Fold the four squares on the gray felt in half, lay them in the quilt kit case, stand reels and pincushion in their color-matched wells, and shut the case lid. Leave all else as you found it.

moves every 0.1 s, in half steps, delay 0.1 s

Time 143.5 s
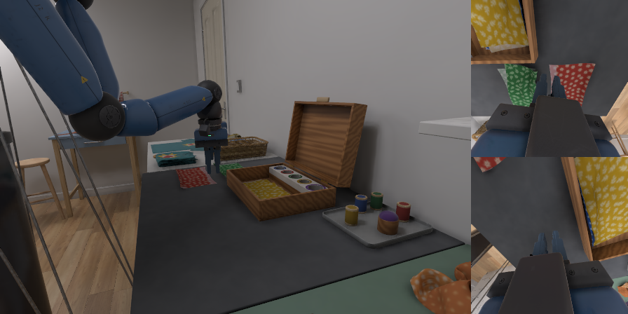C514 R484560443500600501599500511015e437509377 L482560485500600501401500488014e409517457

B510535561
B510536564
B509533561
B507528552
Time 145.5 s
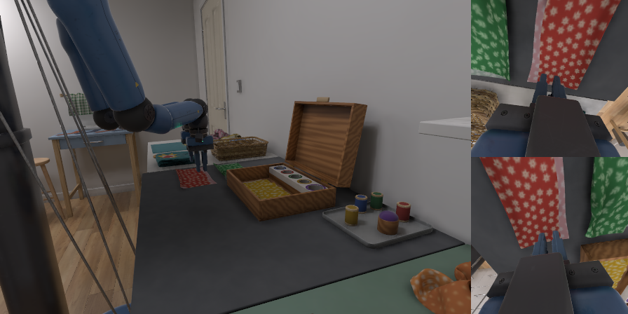C514 R469574489500600500595500531015e440511415 L456575530500600500405500468014e389517485

R501532495 L504530495
R501526497 L501526497
R500522500 L500524500
R498522501 L500522500
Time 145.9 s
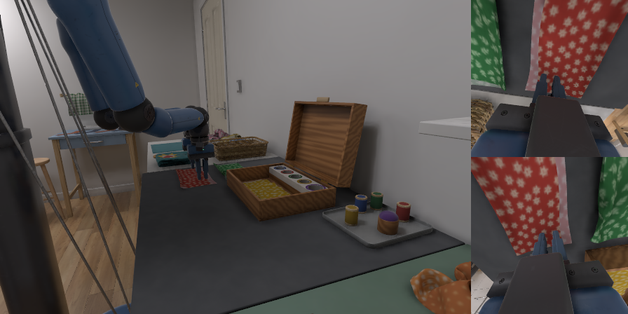C514 R469581488500600500595500530015e440511415 L456581529500600500405500470014e390517485

R498516501 L500516500
R500510500 L500510500
hold
R502504499500500500497
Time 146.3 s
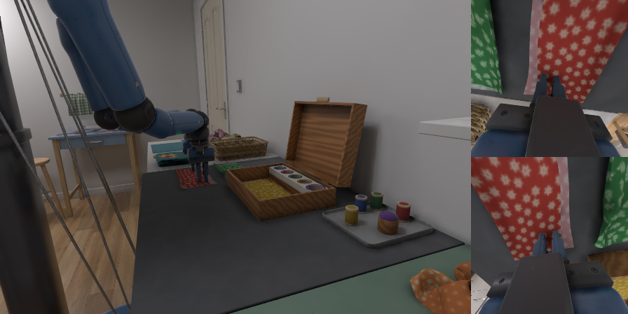C514 R469584489500600500595500530015e440511416 L456584529500600500405500470014e390517485

R504504502500500500496 L504504502
R508504502500500500509 L506504503
R514504504 L512504505
R516504504 L517504506
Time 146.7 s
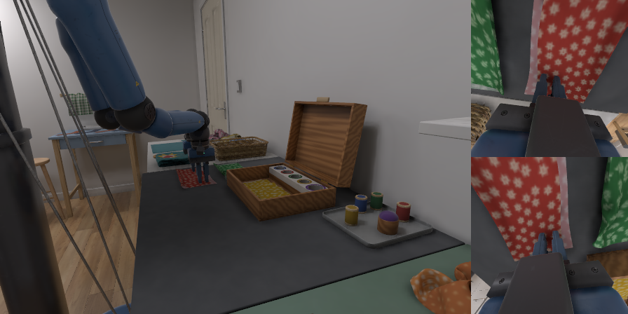C514 R470584489500600500595500530012e441511416 L457584529500600500405500470014e391517486

R519504505 L520504507
R520504507 L517504506
R516504504 L515504505
R511504503 L512504505
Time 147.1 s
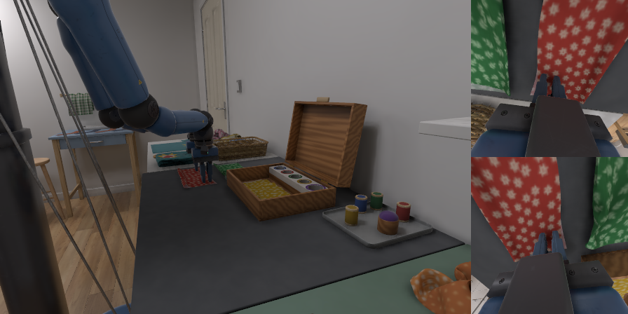C514 R473584490500600500595500530014e442509418 L460584530500600500405500470014e394516488

R508504502
R505502501
R503494501 L501494502
R500484500 L500484500
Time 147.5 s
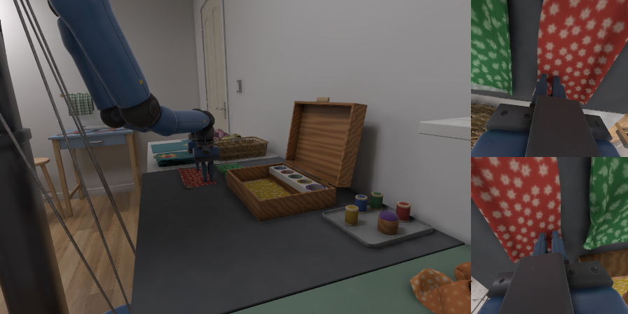C514 R474584490500600500595500530014e443509419 L461584531500600500405500470014e395516488

R497476499 L497478499
R496474498 L496476498
R497484499 L497484499
hold
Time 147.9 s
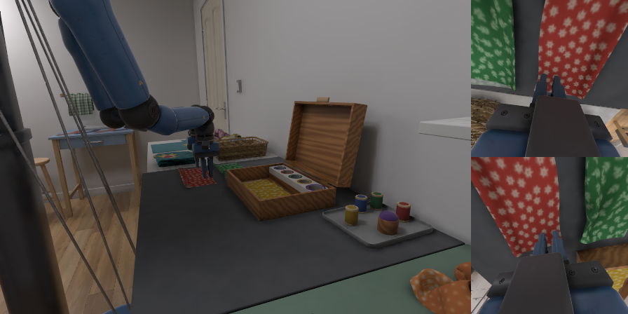C514 R474579490500600500595500530014e442510417 L461579531500600500405500470014e394516488

R500500500
hold
hold
L500498500
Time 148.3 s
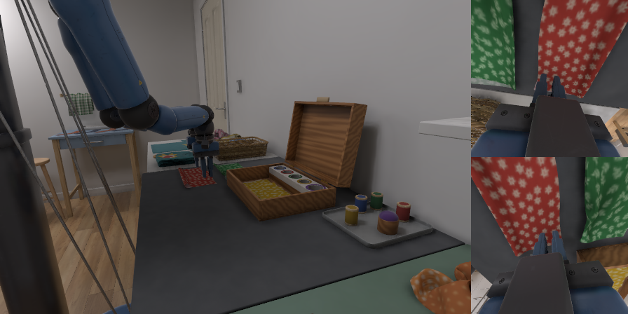C514 R474579490500600500595500530014e442510417 L461579531500600500405500470014e394516488

R491494496500500500504 L491494496500500500504
R474486492 L473486490
R460484486500500500508 L460482486500500500508
R454484485 L454484485
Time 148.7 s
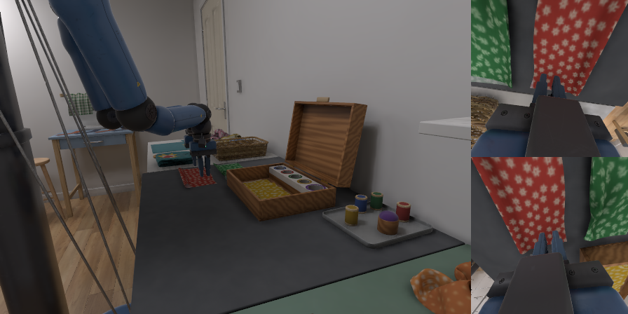C514 R470577489500600500595500530014e441511416 L457577530500600500405500470014e392517486

R453488483 L454490485
R457496486 L457498486
R461504488 L460504486
R463508489498500501500 L462506487
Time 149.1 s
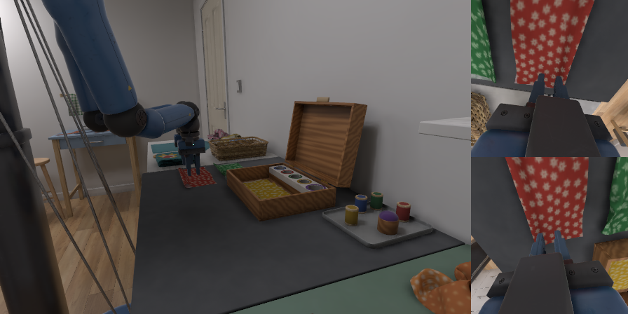C514 R460576486500600500595500530022e436513410 L448576526500600500405500470022e383518481

R466506490 L468506489
R473506490 L473506493
R483504494 L482504497
hold
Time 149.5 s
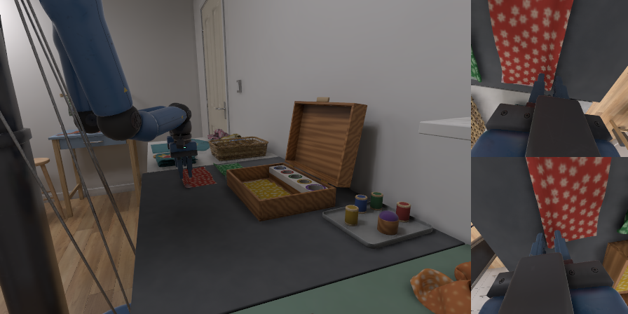C514 R454577484500600500595500530022e433515407 L441577524500600500405500470022e377519477

hold
L502500499
R500500500
R498504501 L499504498
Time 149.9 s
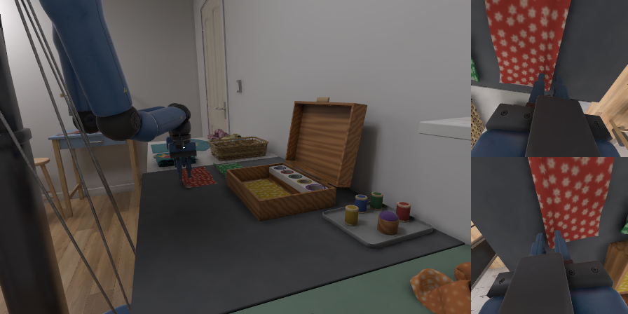C514 R453577484500600500595500530022e433515407 L441577524500600500405500470022e376519476

R496514500 L497512499
R496520500 L496520500
R497522499 L497524502
R498520501 L498522501
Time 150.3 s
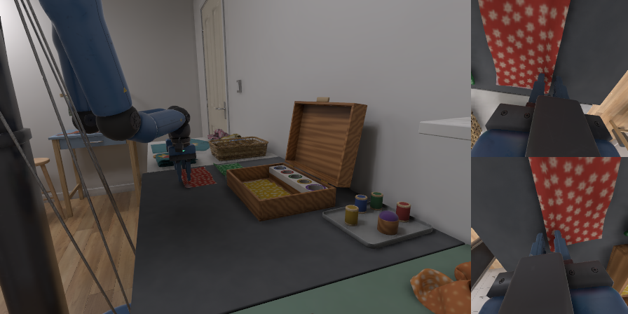C514 R453581484500600500595500530022e433515407 L440581524500600500405500470022e376519476

R500516500 L500516500
R500512500 L500510500
R500510500 L500508500
L500506500
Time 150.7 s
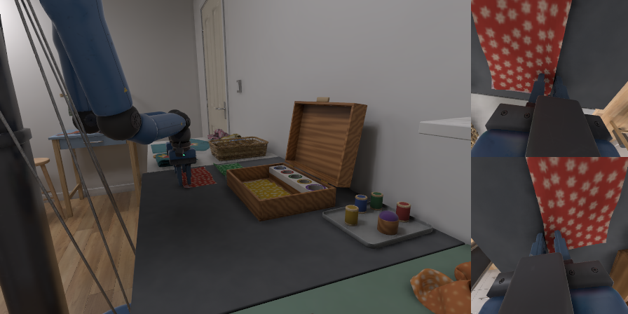C514 R453584484500600500595500530022e433515407 L440584524500600500405500470022e376519476

hold
hold
R500504500500500500496 L500504500498500501497
hold
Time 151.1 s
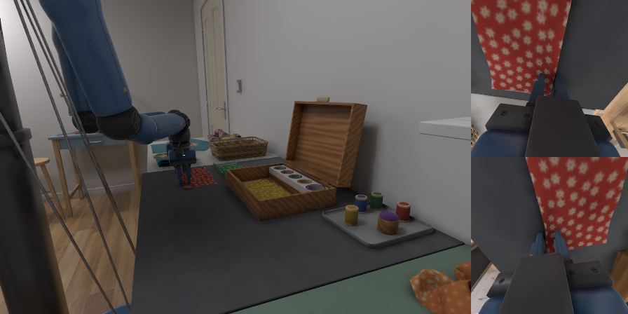C514 R453584484500600500595500530022e433515407 L440584524500600500405500470022e376519476

hold
hold
R500502500498500501496 L500504500500500500493
L500504500
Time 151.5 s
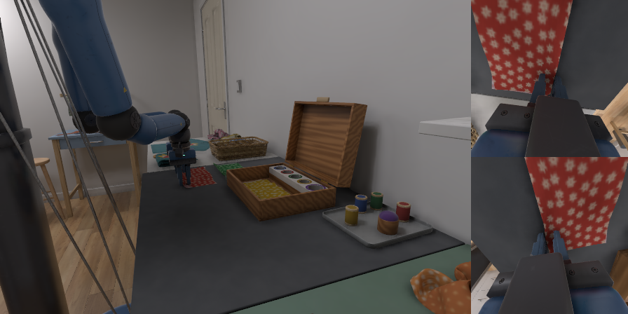C514 R453584484501600500595499530015e433515407 L440584524500600500405500470015e376519477

R500504500500500500496 L502504499500500500495
R502504499
R502502499500500500497 L503504501498502501497
R503502501
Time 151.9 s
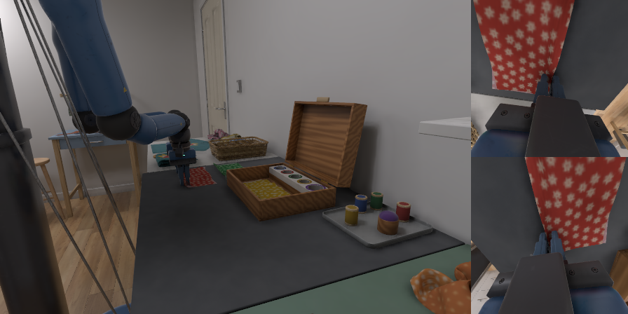C514 R453584484501600500595499530007e433515407 L440584524501600500405501470006e376519476

R503504501498500501497 L503504501500500500497
R504504500
L503504501
R504504500500500500500
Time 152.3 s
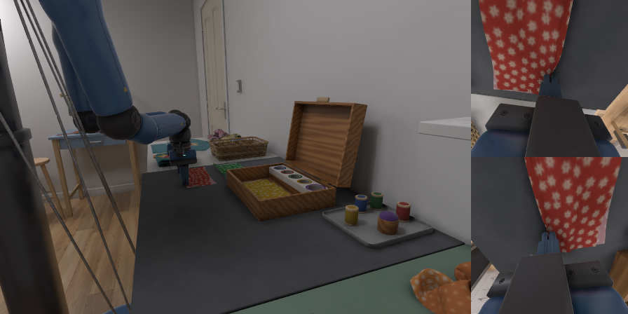C514 R453584484500600500595500530002e433514408 L441584524500600500405500470002e377519477

hold
R505504501 L505504501
hold
R504504500
hold
